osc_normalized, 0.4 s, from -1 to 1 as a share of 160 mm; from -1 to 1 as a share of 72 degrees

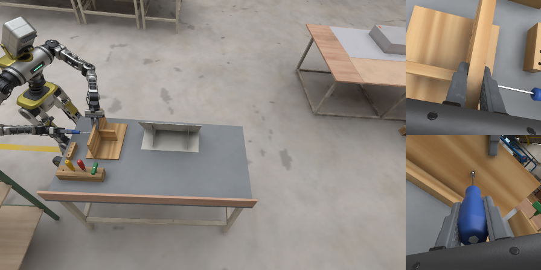R 392 -205 86, 96 29 -1, 18 -59 79, 27. L 566 -151 156, 19 -57 -80, -95 -32 0, 16. Base. Camera 1451 -892 1437, -12 60 -79, 94 31 10

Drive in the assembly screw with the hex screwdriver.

[-0.008, 0.001, 0.001, -0.648, -0.206, 0.002, 1.00, 0.000, 0.000, 0.000, 0.000, 0.000, 0.000, 1.00, 0.000, 0.000, 0.000]
